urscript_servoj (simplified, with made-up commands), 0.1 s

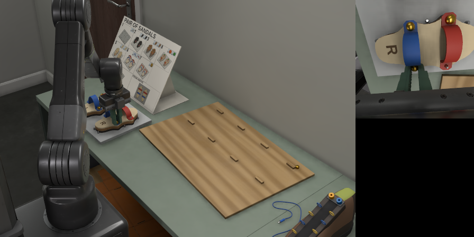R joints -52 53 83 0 44 -38, 435 379 56, 0 0 -100, 100 2 0, 12. Torso joints 496. Base. Camera -298 -968 1071, 50 66 -55, 79 -61 -1
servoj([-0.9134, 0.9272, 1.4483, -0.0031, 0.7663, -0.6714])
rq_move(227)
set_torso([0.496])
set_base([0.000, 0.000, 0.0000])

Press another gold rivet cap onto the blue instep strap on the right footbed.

servoj([-0.9137, 0.9270, 1.4481, -0.0039, 0.7673, -0.6709])
rq_move(197)
